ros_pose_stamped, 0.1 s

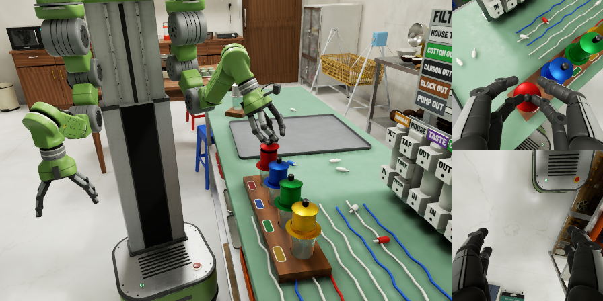R 358 -287 60, 0 0 -100, 0 100 0, 126, tips 18 -74 147, 18 74 147, -18 74 147, -18 -74 147. L 492 311 195, 41 28 -87, 56 -83 0, 30, tips 19 23 147, 18 -23 147, -18 -13 149, -18 13 149. Base. Camera 1279 -163 579, -84 34 -42, 39 92 -4
right_pose: {position: {x: 0.3578, y: -0.2871, z: 0.0603}, orientation: {x: 0.000, y: -1.000, z: 0.000, w: 0.001}}
right_gripper: {position: 0.1261}
right_thumb: {thumb_x: 0.0184, thumb_y: -0.0738, thumb_z: 0.1467}
right_index: {index_x: 0.0184, index_y: 0.0736, index_z: 0.1467}
right_middle: {middle_x: -0.0184, middle_y: 0.0736, middle_z: 0.1467}
right_ring: {ring_x: -0.0184, ring_y: -0.0736, ring_z: 0.1467}
left_pose: {position: {x: 0.4924, y: 0.3112, z: 0.1947}, orientation: {x: -0.923, y: -0.283, z: -0.247, w: 0.078}}
left_gripper: {position: 0.0301}
left_thumb: {thumb_x: 0.0187, thumb_y: 0.0228, thumb_z: 0.1469}
left_index: {index_x: 0.0184, index_y: -0.0232, index_z: 0.1466}
left_middle: {middle_x: -0.0184, middle_y: -0.0128, middle_z: 0.1487}
left_ring: {ring_x: -0.0184, ring_y: 0.0132, ring_z: 0.1488}
base: {forward: 0.0000, left: 0.0000, turn_left: 0.000}

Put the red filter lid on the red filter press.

left_pose: {position: {x: 0.4911, y: 0.3098, z: 0.1919}, orientation: {x: -0.924, y: -0.283, z: -0.247, w: 0.078}}
left_gripper: {position: 0.0300}
left_middle: {middle_x: -0.0184, middle_y: -0.0007, middle_z: 0.1444}
left_ring: {ring_x: -0.0184, ring_y: 0.0016, ring_z: 0.1446}
base: {forward: -0.0002, left: 0.0000, turn_left: 0.000}
